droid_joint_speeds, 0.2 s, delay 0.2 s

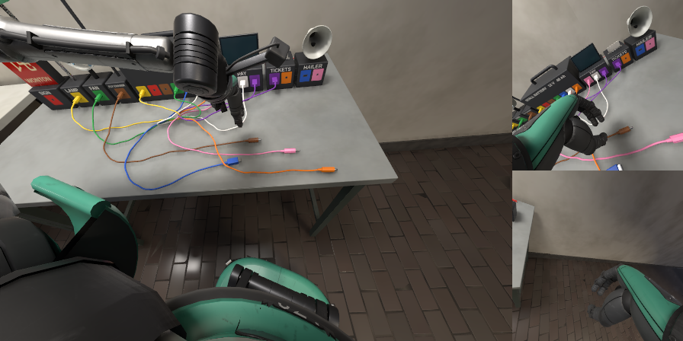R joints 149 84 -84 113 -90 109 -139, 394 -386 359, 1 1 -100, 96 -27 0, 24, tips 15 27 124, 24 66 125, 6 66 125, -10 40 66, -21 39 59. L joints 139 64 -121 139 61 -85 107, 456 210 107, 9 -5 -99, -86 -51 -6, 19, tips 15 -30 124, 24 -63 125, 6 -64 125, -10 -40 66, -22 -39 59. Torso joints 177. Base. Head 21 46. Camera 163 29 386, 48 25 -84, 35 -93 -8

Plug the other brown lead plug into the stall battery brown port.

[0.01, 0.01, 0.01, 0.01, 0.01, 0.01, 0.00, 0.75, 0.000, 0.000, 0.000, 0.000, 0.000, 0.000, 0.000, 0.000, 0.000, 0.000, 0.000, 0.000, 0.000, 0.000, 0.000, -0.26, -0.05, -0.12, -0.03, -0.34, 0.14, 0.14, 0.80, 0.000, 0.000, 0.000, 0.000, 0.000, 0.000, 0.000, 0.000, 0.000, 0.000, 0.000, 0.000, 0.000, 0.000, 0.000, 0.000, 0.000, 0.000, 0.00, 0.00, 0.00]
